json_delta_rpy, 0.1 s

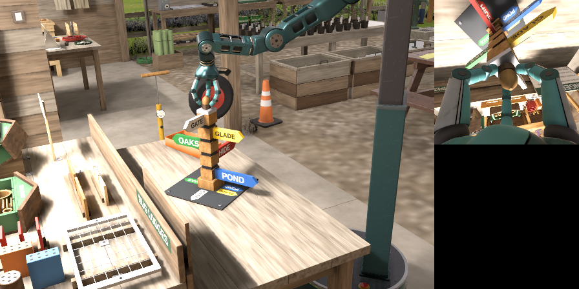R 575 288 380, 1 22 -98, -24 95 21, 37, tips 0 -27 151, 24 14 152, -22 13 150. Base. Camera -90 1878 892, 34 -86 -38, -94 -35 -5

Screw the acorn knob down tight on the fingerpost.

{"arm": {"position": {"x": 0.4, "y": -0.4, "z": -0.5}, "rotation": {"roll": 0.1, "pitch": 0.0, "yaw": 10.2}, "grip": 0.27, "thumb": {"thumb_x": 0.0, "thumb_y": -1.2, "thumb_z": -0.2}, "index": {"index_x": 1.9, "index_y": 0.5, "index_z": 0.2}}}
